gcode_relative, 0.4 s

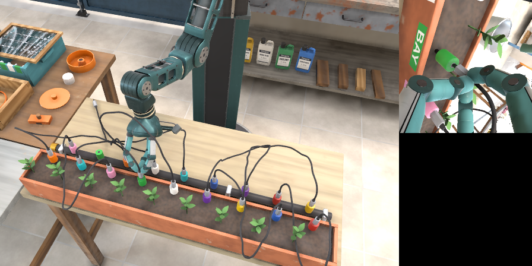R 576 -246 168, 69 -11 -71, 66 -32 68, 0, tips 0 2 144, 10 6 151, -10 6 151. Base. Camera 1106 -78 982, -63 0 -78, 0 100 0

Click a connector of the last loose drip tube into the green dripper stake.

G91 G1 X-1.3 Y0.0 Z-10.9 A0.0 B0.0 C0.0 S51.7
